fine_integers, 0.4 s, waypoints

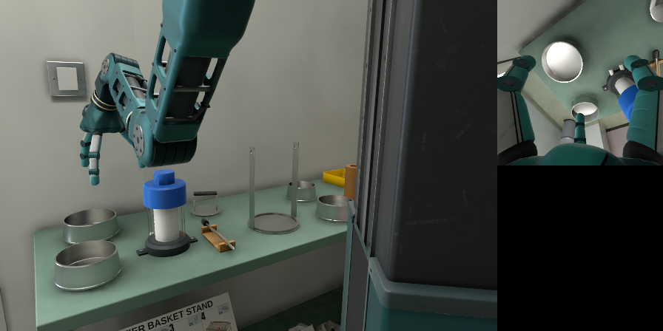R 472 -369 179, 5 -9 -99, -95 32 -7, 147, tips 0 -82 152, 71 41 152, -71 41 152. Base. Camera 5 376 363, 15 -96 -22, -99 -16 0
47202,-36901,17918,18227,-25352,1611,14687,0,-8181,15239,7074,4084,15222,-7076,4085,15222,0,0,0

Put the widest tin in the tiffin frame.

53134,-36284,7812,18275,-25583,-49,14670,0,-8174,15242,7089,4120,15213,-7091,4121,15212,-12,0,-2
